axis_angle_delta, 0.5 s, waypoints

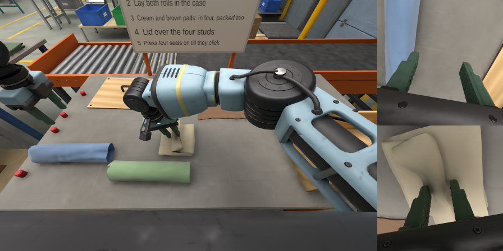R 486 61 40, 2 -33 -94, 0 94 -33, 28. L 499 444 145, 2 1 -100, 100 1 2, 59. Base. Head 0 53. Camera 197 0 478, 60 0 -80, 0 -100 0

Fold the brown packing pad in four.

right position: -0.1 0.5 2.1; rotation: 1.00 0.00 0.00 10.9; gripper: 3.2
left position: 0.0 0.0 0.0
base: 0.0 0.0 0.0
